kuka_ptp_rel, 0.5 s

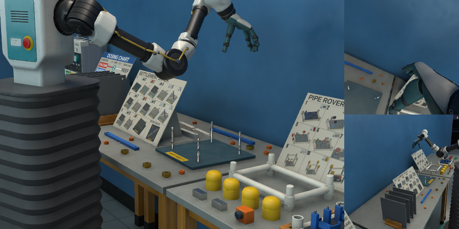R joints 49 30 92 9 -108 22, 538 -474 421, 0 1 -100, 83 -56 0, 96, tips 15 -12 123, 21 106 124, 4 106 125, -13 107 122, -28 104 102. Torso joints 440. Base. Camera -1243 -1353 615, 81 54 -22, 55 -83 0

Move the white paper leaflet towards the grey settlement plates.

PTP_REL {A1 -1.14, A2 2.88, A3 0.06, A4 3.58, A5 1.07, A6 1.04}
SET_base({forward 25.1, left 71.1, turn_left 6.86})
